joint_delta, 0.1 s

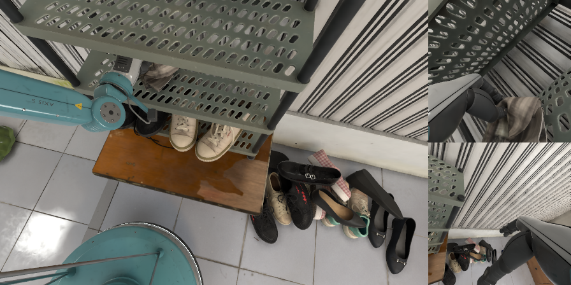R joints 112 12 -97 107 -119 86 -82, 503 17 936, 0 0 -100, 100 0 0, 96, tips 15 -12 123, 21 106 124, 4 106 125. L joints 6 30 -35 58 -80 -69 144, 413 496 571, 54 55 -64, -45 -46 -77, 1, tips 16 -34 125, 22 -51 126, 9 -51 126. Torso joints 218. Camera 321 69 997, 22 29 -93, 85 -52 4

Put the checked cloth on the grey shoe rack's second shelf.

L516494496468500516515499t503464483i496524489m497512493
